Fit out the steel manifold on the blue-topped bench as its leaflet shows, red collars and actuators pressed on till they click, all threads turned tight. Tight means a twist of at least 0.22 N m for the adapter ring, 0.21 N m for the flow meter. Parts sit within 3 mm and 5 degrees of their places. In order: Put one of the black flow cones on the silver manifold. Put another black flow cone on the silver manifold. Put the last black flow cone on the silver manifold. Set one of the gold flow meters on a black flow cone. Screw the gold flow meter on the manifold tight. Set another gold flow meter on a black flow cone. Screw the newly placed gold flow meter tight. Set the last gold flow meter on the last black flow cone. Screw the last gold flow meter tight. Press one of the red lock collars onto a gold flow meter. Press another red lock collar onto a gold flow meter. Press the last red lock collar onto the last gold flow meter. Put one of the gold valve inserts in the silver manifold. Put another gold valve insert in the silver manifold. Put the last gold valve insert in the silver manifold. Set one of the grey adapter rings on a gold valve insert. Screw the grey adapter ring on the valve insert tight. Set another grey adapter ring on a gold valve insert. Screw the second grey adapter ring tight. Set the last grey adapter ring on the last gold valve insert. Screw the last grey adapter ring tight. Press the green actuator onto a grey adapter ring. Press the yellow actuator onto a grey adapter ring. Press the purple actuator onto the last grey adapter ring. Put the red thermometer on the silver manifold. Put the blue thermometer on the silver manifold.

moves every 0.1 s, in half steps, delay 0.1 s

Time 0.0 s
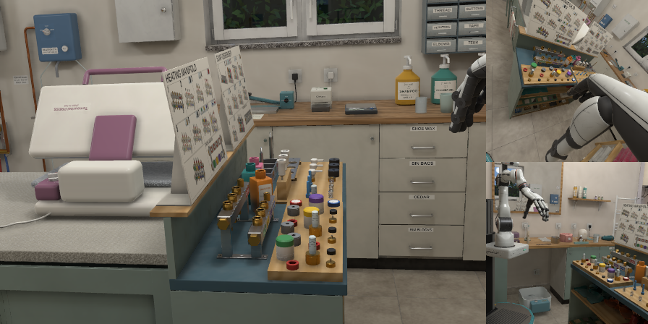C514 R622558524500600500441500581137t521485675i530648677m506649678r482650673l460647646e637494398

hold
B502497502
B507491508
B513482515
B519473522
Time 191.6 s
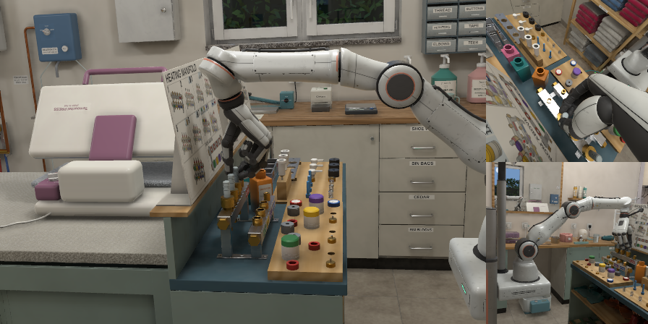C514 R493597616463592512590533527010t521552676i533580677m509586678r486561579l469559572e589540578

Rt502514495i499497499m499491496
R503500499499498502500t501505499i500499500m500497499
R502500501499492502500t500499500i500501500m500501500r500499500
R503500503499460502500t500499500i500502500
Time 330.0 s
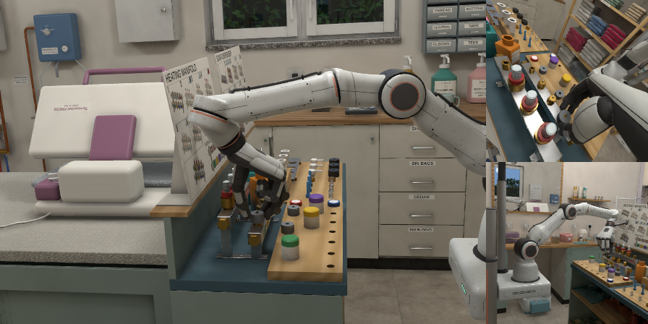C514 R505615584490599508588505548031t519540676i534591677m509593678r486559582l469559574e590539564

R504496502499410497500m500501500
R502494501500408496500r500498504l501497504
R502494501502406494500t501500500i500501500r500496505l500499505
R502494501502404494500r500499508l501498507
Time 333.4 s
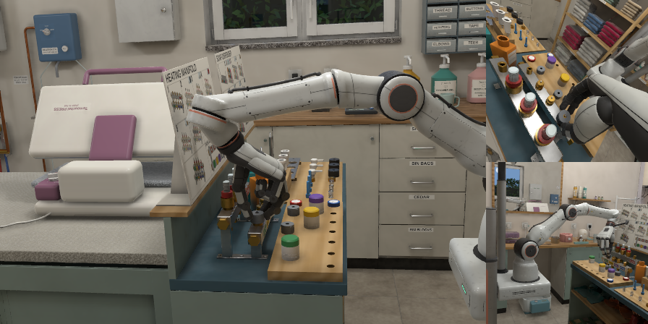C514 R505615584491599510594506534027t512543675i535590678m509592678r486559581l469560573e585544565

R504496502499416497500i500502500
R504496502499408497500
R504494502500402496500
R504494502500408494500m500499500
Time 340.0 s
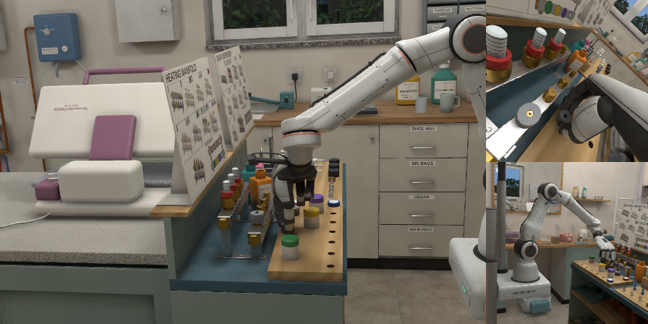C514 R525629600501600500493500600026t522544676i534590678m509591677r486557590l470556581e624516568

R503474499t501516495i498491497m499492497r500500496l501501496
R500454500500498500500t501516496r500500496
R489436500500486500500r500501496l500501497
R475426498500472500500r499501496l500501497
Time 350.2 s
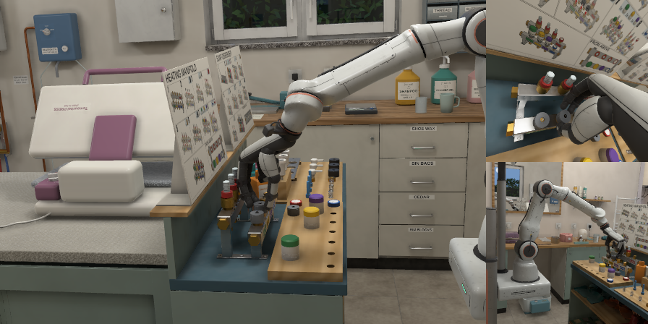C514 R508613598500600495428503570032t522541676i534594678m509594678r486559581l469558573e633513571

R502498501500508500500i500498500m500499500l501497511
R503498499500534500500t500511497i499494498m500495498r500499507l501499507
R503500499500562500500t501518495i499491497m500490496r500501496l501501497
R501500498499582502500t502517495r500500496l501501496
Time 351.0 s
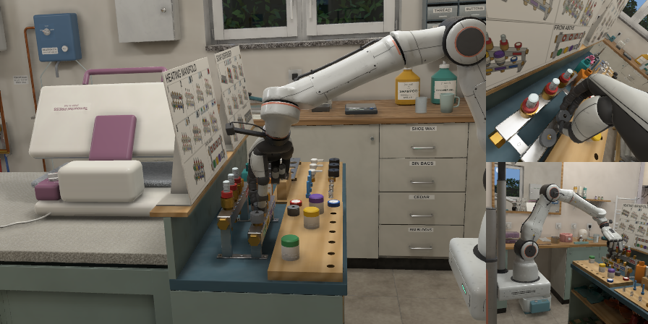C514 R508613598492600497507503600025t522545676i533590678m508591677r486558586l470557578e614520568

R503500499500596504500t501513497i499493498m500494498r500501496l500501497
R501502498500594504500t501511497i499494498m500495498r500501496l500501497
R501500498499594502500l500501497
R501502498497588501500t501510497i499495498r499502498
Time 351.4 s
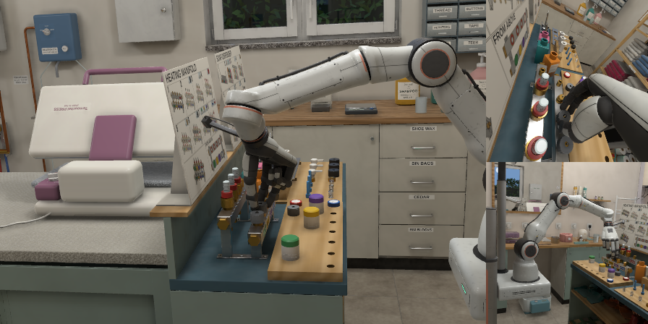C514 R508613598487599505565505576025t522545676i534590678m508591677r486559582l469558574e600529568

R500502500497580501500m500495498
R501500498497548501500t501509498i499495499m500496499
Rt501511497m500495498r500501499
R503500499t501512497i499493498m500494498
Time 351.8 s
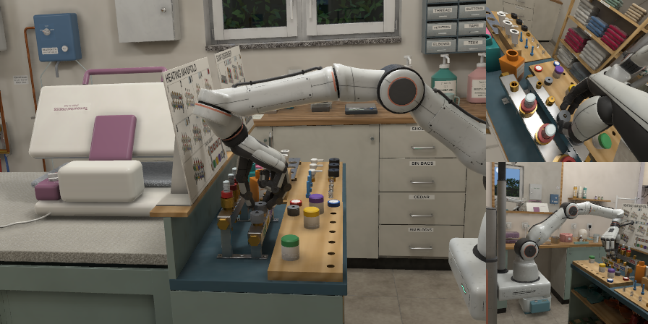C514 R507613598490599511595506530025t522545676i534591678m508592677r485561580l469559572e587542571

hold
Rt500509498i499495499m500496499
Rt500503499i500499500m500499500
R503500499500492500500t500499500i500501500m500501500
R504500500501464498500t500499500i500502500m500501500
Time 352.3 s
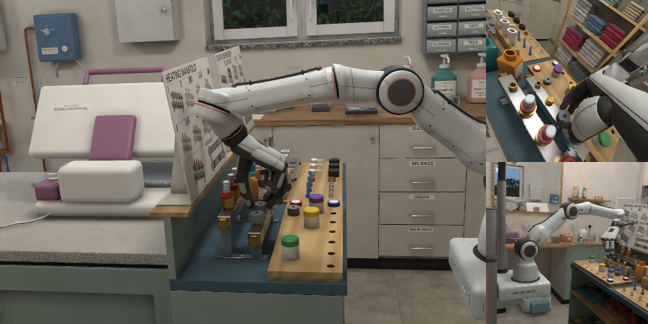C514 R508613598490599510594506533027t522544676i534591678m509592677r486561579l469559572e587542571

R504500502501434498500t500499500m500502500
R504496502499416497500i500501500
R504494502500406496500
R504494502500402496500
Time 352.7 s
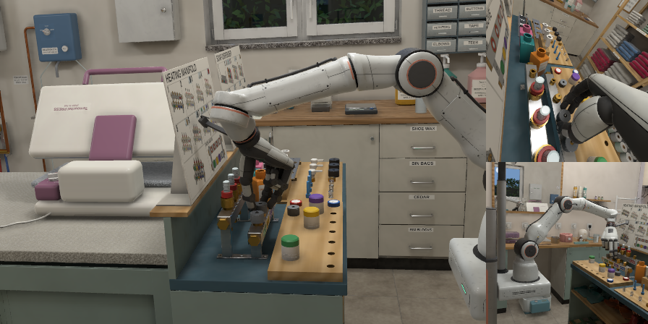C514 R508614598490599503560504580030t522542676i534593678m509594677r486561579l469559572e600529568

R501496503500404496500
R501494503502404494500m500499500
R502494501502402494500
R504494502502404496500l499500500
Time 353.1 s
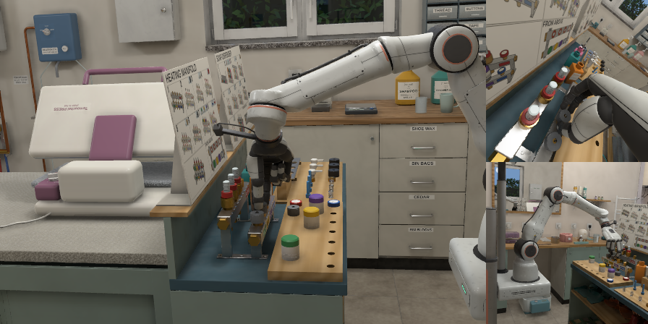C514 R508614598496600497491503600030t522542676i534593678m509594678r486561579l469559572e618518568

R504496502500408500500
R504496502501416503500m500499500r501500500
R504494502500426504500
R501494503500456504500r500499500l501500500
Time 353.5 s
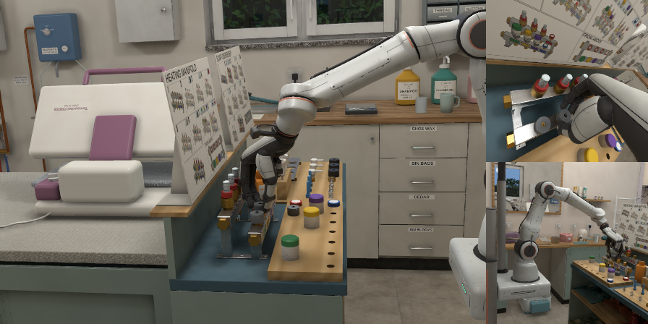C514 R509614598500600495438504578030t522542676i534593678m508594678r486561579l468559572e629514570

R501494503500486504500m500498499r499500500
hold
hold
Rt499501500i500497500m501500500r500496515l502496513
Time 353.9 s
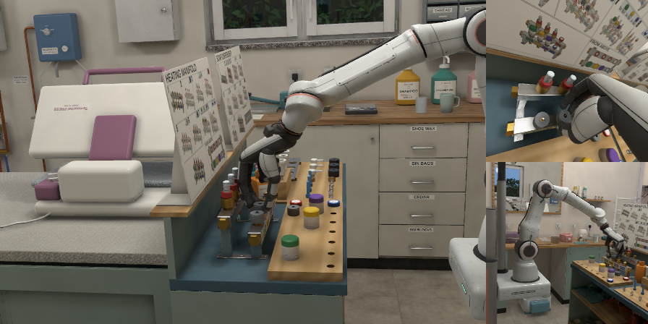C514 R508614598499600495428502570030t522542676i534593678m508593677r486561579l468559572e633513571

R502498501500508500500t499502500i499498500m500499500r500496514l502496512
R502498501498534499500t500509498i499496499m500496499r500498507l501499507
R501498498498562499500t501511497i499495498m500494498r500500496l501501496
R501500498500582500500r500500496l501501496
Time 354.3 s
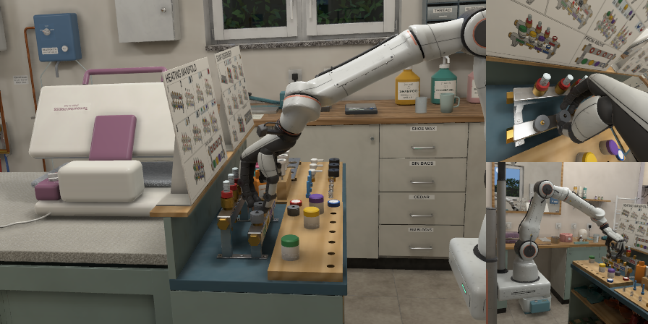C514 R508614598498600494448504585027t521544676i534591678m509593677r486557590l470556581e629514570

R500500500501592503500t501511497i499495498m500494498r500500496l501501497
R502498501500594504500t502512497i499494499r500501496l501501497
R503498499498594504500t502515496i499493499m499493498
R503500499498596504500t502517495i499493498m500492497r500501496l500501497
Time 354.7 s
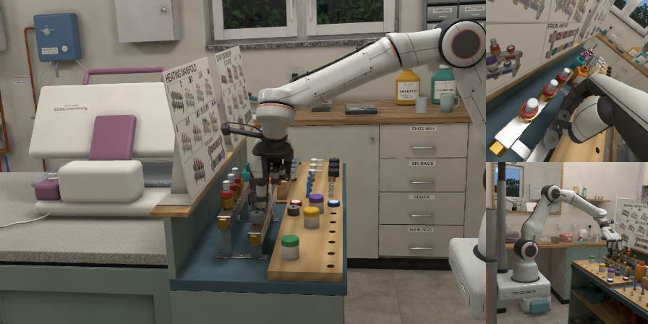C514 R508613598491600498507503600026t522545676i534591678m509592677r486557585l470557577e618518568

R500500500498596504500i499492497r500501496l500501497
R500500500500596504500i499491497m500492497l500501497
R500500500501592503500t502515496i499492498r499502498l500501498
R500500500499588502500r499502498
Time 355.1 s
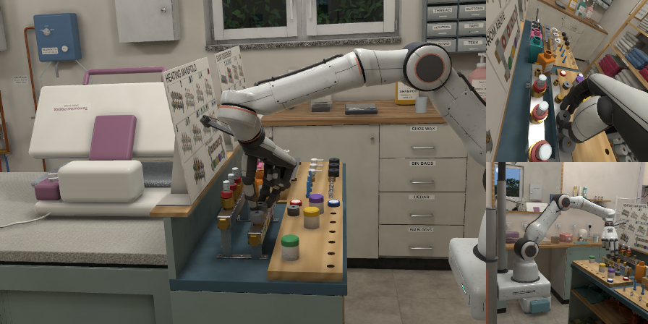C514 R508613598488599507577505563025t522545676i534590677m509591677r486559581l469559573e595533568

R500502500497578501500l500501499
R500502500497546501500t502514496i498493498m500493498r500502499
R502500501497516501500
Rt501513496
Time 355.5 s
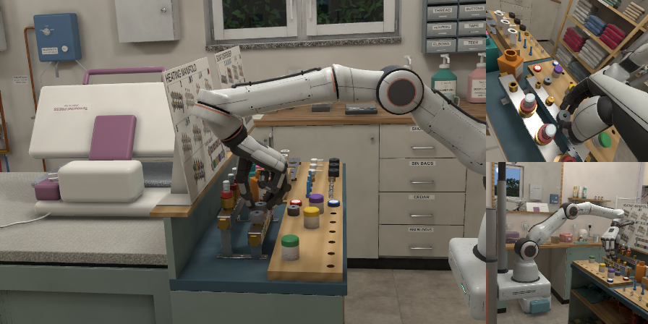C514 R508613598490599511595506530025t522545676i534590678m509591677r486561580l469560572e587542571

Rt501513497i499494499
Rm500494498
hold
Rt500506498i499497499m500497499
Rt500500499i500500499m500499500
R502500501500480500500t500499500i500501500m500501500
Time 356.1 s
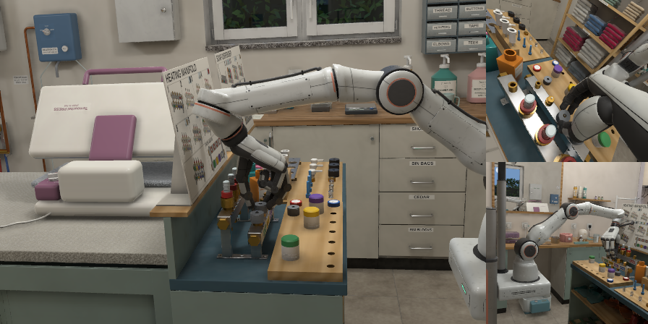C514 R508613598491599510595506531026t522544676i534591678m509591677r486561580l469560572e587542571

R504500502501446498500t500499500i500502500m500502500
R504498502501422498500t500499500
R504496502499412497500
R504494502500406496500
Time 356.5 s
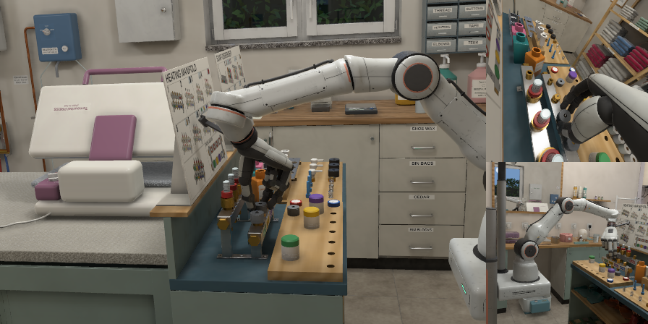C514 R508614598489599504567504574030t522542676i534593678m509594677r486561580l469560572e598531568

R504494502500404496500
R502494501500404494500
R502494501502404494500
R502494501502404496500
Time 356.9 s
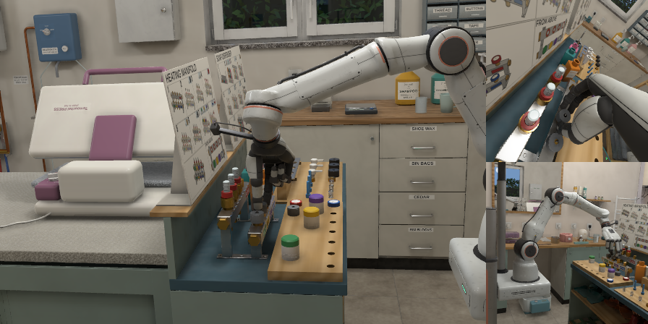C514 R508614598494600497509503600030t522542676i534593678m509594677r486561580l469560572e612522567

R504494502501406498500
R501494503502412501500i500499500
R501494503500420504500
R504494502500442504500m500499500
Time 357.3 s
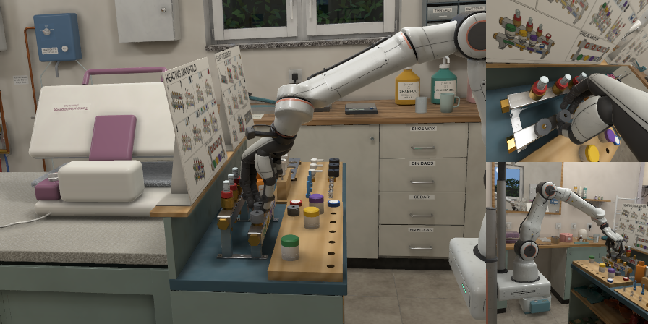C514 R508614598500600496443504582030t522542676i534593678m509594677r486561580l469560572e627515570

R503494503500472504500r501500500l499500500
hold
Rm500499499
Rr499500500l501500500
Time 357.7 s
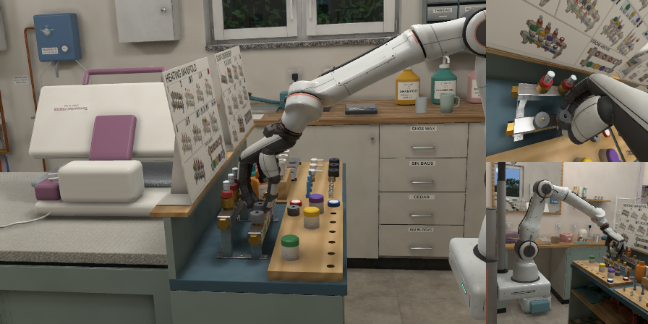C514 R508614598499600495428503569030t522542676i534593678m509594678r487561580l468560572e633513571

Rt499498500m501500500r499496514l502496512
R502498501500502500500t500506498i499496499m500497499r499496512l502496511
R503498499500520500500t500512497i499494498m500494498r499499505l501499504
R503498499498550499500t501512497r500500496l501501496
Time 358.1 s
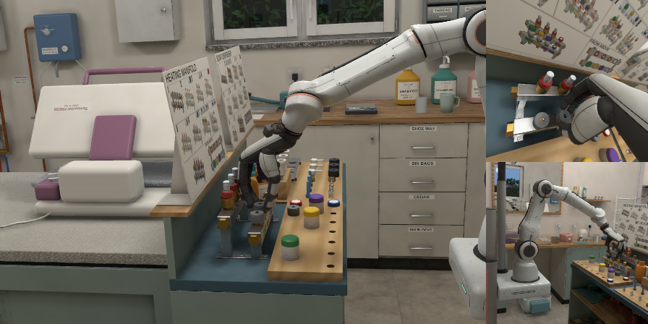C514 R508614598499600495430503571028t522543675i534591678m509593677r486557591l470556582e633513571

R503498499500574500500t501514497i499493498m499493498r500500496l501501496
R502500501499588502500t502516496i498491498m499491497r500501496l501501497
R502500501498594504500t502518495i498490498m499490497r500501496l500501497
R502500501498596504500t502520494i498489497m500489496r500501496l500501497
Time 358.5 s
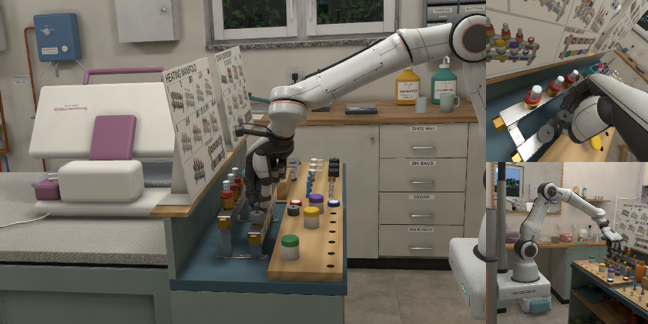C514 R508614598493600496489503599025t522545675i534590677m508592677r486558584l470558576e620517568

R503500499499596502500t502522493i498488496m500489496r500501496l500501497
R503500499499596502500i498489497l500501497
R503502499500596504500t502519494m500490497r499502498l500501498
R503502499500594504500t502518495i499491497m500491497r499502498
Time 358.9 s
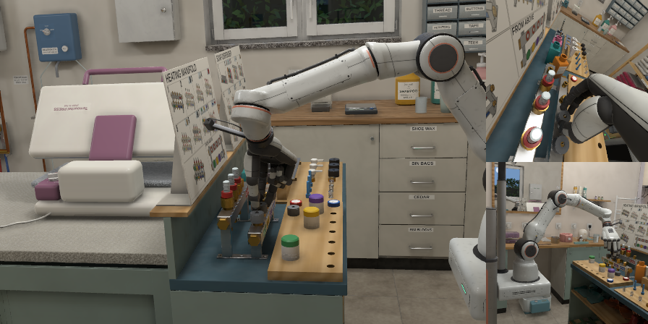C514 R508613598488599503558504581024t521545675i533590678m508591677r486559581l469559573e602528567

R501502498499590502500t502516496i499491498m500492498
R501502498497586501500t502515496i499492498
R501502498497564501500t502514496i498493498m500493498r500501499
R501504498498530499500t501512497i498493498
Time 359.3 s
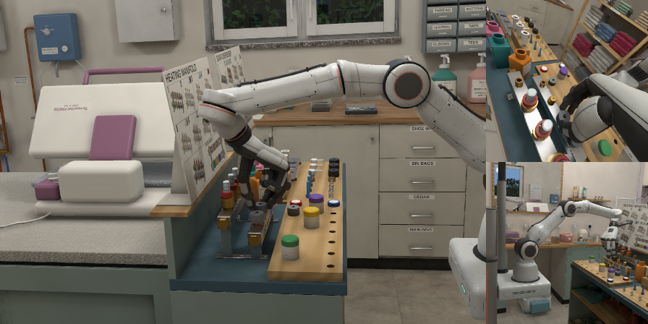C514 R508613598490599511594506533025t522545676i534590678m509591677r485561580l469559572e588541571

Rt501511497i498494498m500494498
R503502499498500499500t501510497i499494498m500495498
Rt501509497i499495498
Rt500505499i500497499m500498499
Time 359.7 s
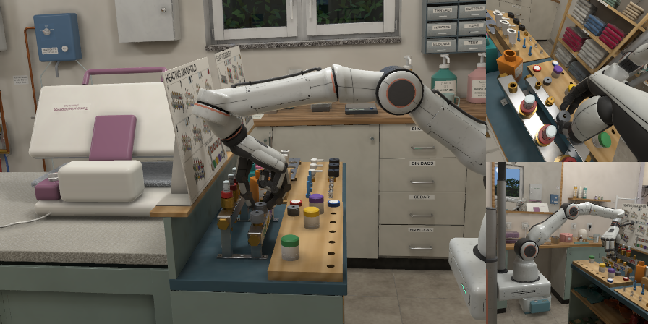C514 R508613598491599511595505531026t521544676i534590677m509591677r486561579l469559572e587543572

Rt500501500i500500501m500500501
R503500499500480500500t500499500i500501500m500501500
R503500499500446500500t500499500i499502500m500502500
R504498500499420497500t500499500
R504496502500410496500
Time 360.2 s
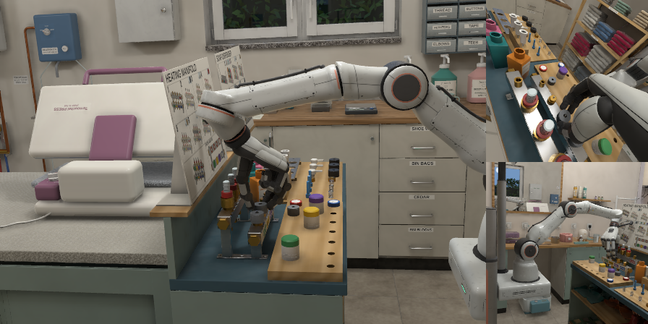C514 R508614598489599508584505555030t522542676i534593678m509593677r486561579l469559572e594534569

R503496503500406496500
R504496502500404496500m500499500
R502494501500404496500
R502494501502402494500
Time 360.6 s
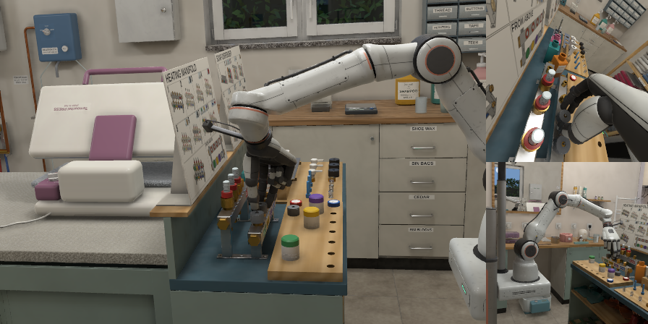C514 R508614598492600499528503596030t522542676i533593678m509594677r486561579l469559572e611522567

R502494501502402496500
R504496502501406498500
R504496502502410501500r501500500l499500500
R504496500501418503500m500499500
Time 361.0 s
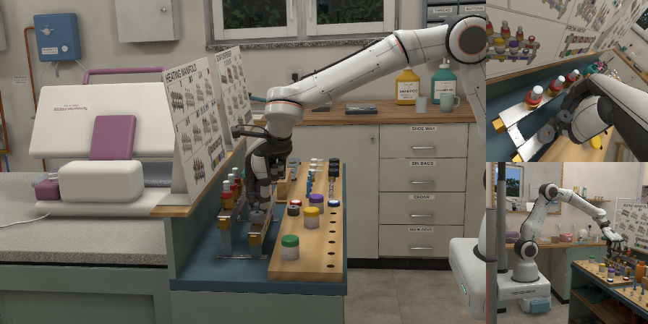C514 R508614598499600495457504590030t522542676i533593678m509593677r486561579l469559572e628515570

R502494501500442504500
R501494503500474504500r499500500l501500500
hold
R502496501499500502500
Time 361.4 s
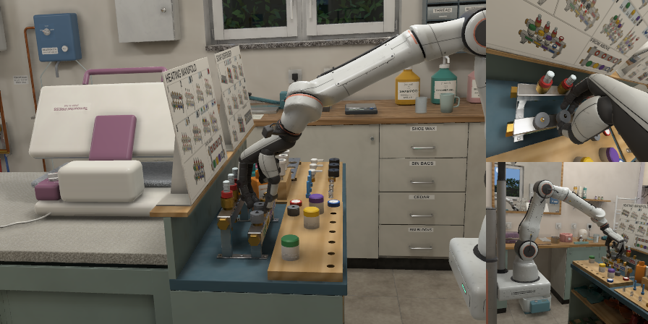C514 R508614598500600495428503570030t522542676i533593678m509593678r486561579l468559572e633513571

hold
hold
Rt500499500r500496514l502496512
R503498499500506500500t500506499i500497499m500497499r500496512l502496511
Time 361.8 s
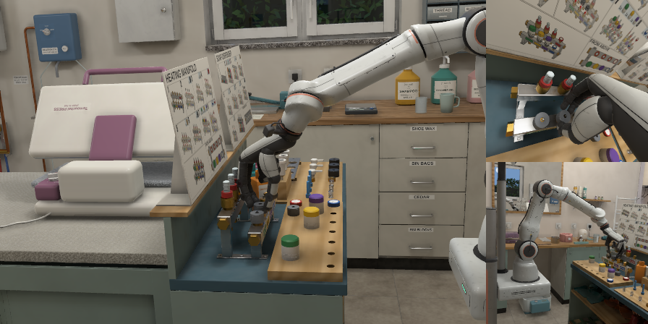C514 R508614598499600495428503570030t522542676i533593678m509593678r486561580l468559573e633513571

R503500499500534500500t501511497i500494498m500495498r500499505l501499504
R503500499500564500500t501512497m500494498r500500496l501501496
R501500498500582500500t501509498i499495499r500500496l501501496
R500500500499590502500t501511497i499494499m500493498r500501496l501501497
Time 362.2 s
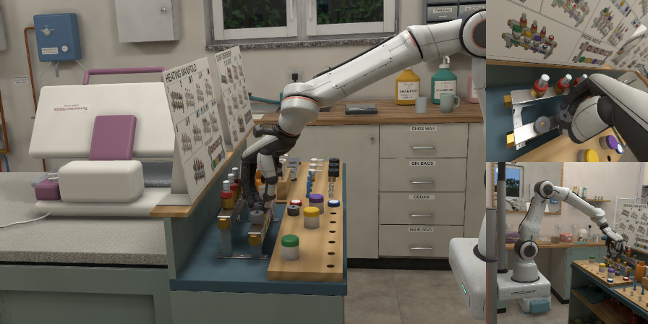C514 R508614598497600495455503589026t522545675i534591677m509592677r486557587l470556579e626515569

R502500501498594504500t501514496i499493498m500492497r500501496l501501497
R503500499498596504500t502516495i499493498r500501496l500501497
R503500499498596504500t502517495i499493498m499492497r500501496l500501497
R501500498500596504500t502519495i498491498m499490497l500501497
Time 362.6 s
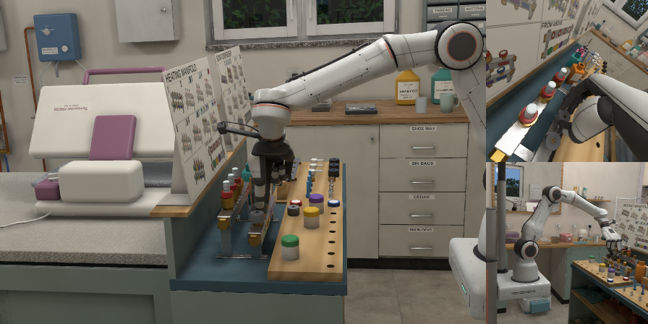C514 R508613598490599499525504597025t522545675i534590677m509592677r486558583l470558575e609523567

R501502498501594503500t502518495r499502498l500501498
R500502500499594502500t502517495r499502498l500501499
R502502501497588501500t502515496i499492498m500491497
R502504501497578501500t501513496i499493498m500492497
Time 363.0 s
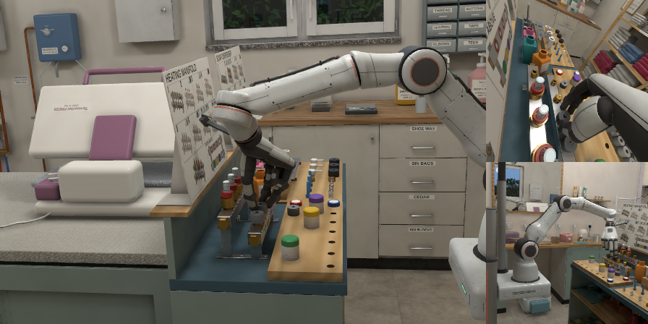C514 R508613598488599507577505563024t522546676i533590678m509591678r486560580l469559573e595533568

R500504500497548501500t501512497i499494499m500493498
Rt501511497i499495498m500494498
Rt501510497m500494498
Rt501509498i499496499m500495498
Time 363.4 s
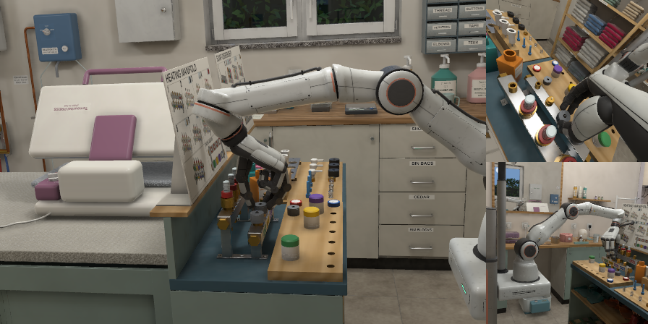C514 R508613598491599511595506530025t522545676i534590677m509591678r486561580l469559572e587543572

Rt500506499i499497500m500496499
Rt500502500i500499500m500499500
R503502499500492500500t500500499i500500499m500501500
R503502499501464498500t500499500i500501500m500501500
R504500502501432498500t500499500i500502500m500502500
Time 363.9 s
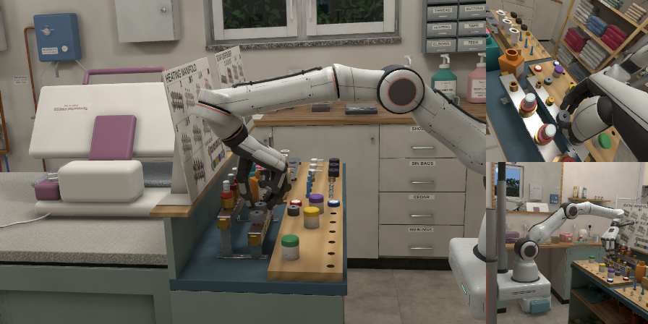C514 R508614598490599510591505541028t522543676i534591677m509593678r486561580l469559572e589540570

R504496502499414497500
R504496502499408497500
R504496502500406496500t500500499
R504494502500402494500
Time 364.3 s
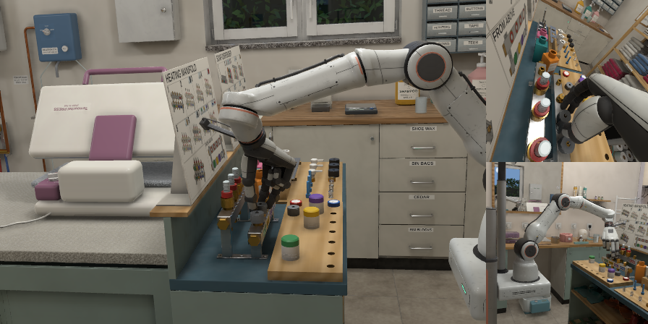C514 R508614598490600501544504589030t522542676i534593678m509594678r486561580l469559572e605526567

R502494501500404494500i500499500
R503496499502404496500r501500500l499500500
R504496502501406498500t500499501i499500500r501499502l499499502
R504496502503406499500i500501500
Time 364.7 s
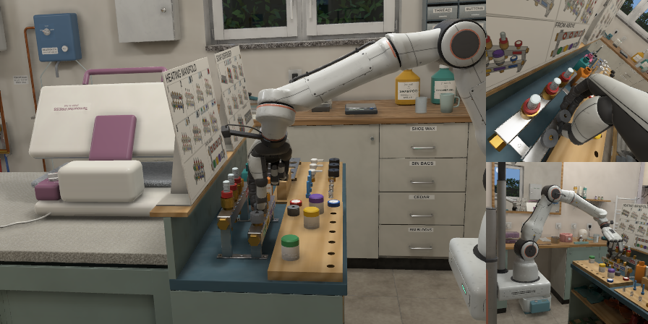C514 R508614598497600496473504596031t522542676i534593678m509594678r486560580l468559573e622517569

R502496501502414501500r499499502l501500502
R504494502501426503500r499499503l501500502
R503494503500456504500
Ri500499500l501499501
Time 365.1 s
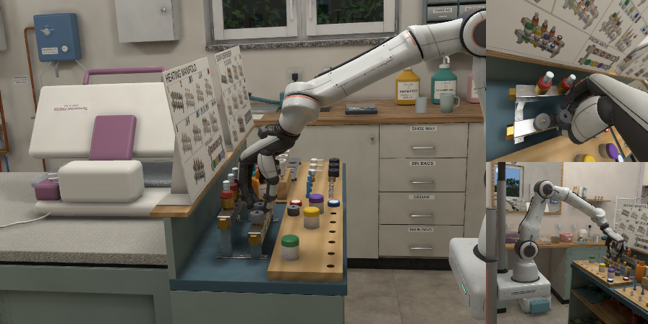C514 R508614598500600496429503570032t522541676i534593678m509594678r486559584l468559576e632513571

Rt499499500i499500500r500500503l501500502
R504498502499500502500i500501500l500500502
R504498502i500501500r500500503l501497505
Rt500499500r500500503l501498505
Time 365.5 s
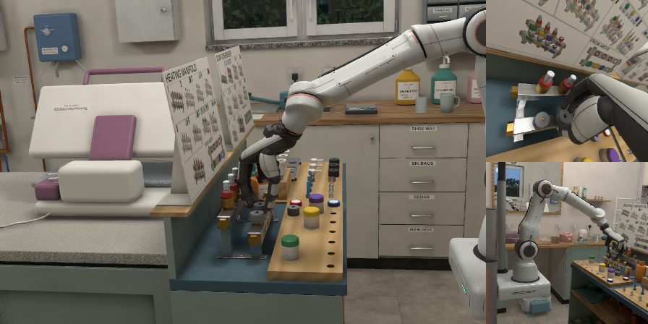C514 R509614598499600495428503570033t521540676i533594678m509594678r486559586l469558578e633513571

Rt500502500i500498500m500498500r500498507l501498506
R502498501500502500500t500504500i500496500m500495500
R502498501500508500500r500499504
R501500498500534500500t500502500i500501500m500500499
